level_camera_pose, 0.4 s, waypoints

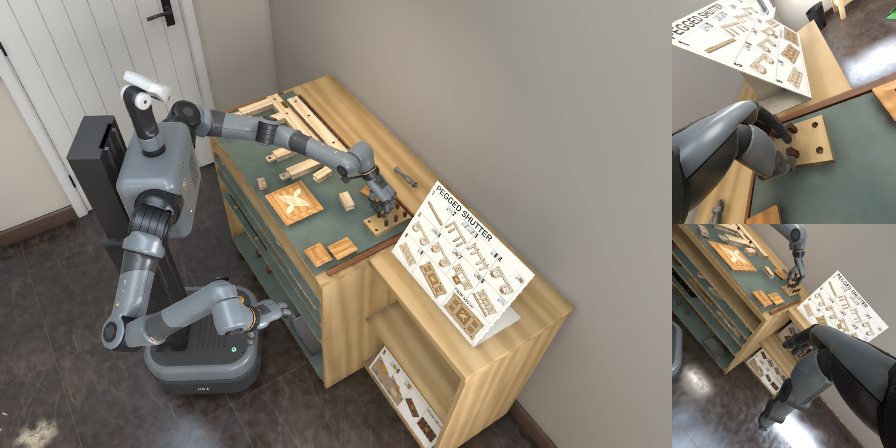R -188 1289 734, 1 100 -1, 67 0 74, 96, tips 17 -13 122, 29 106 123, 6 107 125, -18 107 121. L 152 1403 1255, 0 100 1, -80 0 60, 10, tips 17 -28 124, 25 -65 125, 6 -44 75, -13 -40 67. Base. Camera 2294, 0 76 65, 100 0 0
R453822434501600499567500574096t500500500i500500500m500500500r500500500 L538851564500600501420500560010t500500500i500500500m500500500r500500500 B500500500

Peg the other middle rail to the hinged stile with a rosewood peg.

L538852564500600501420500560008t500497500i500503500r500500499
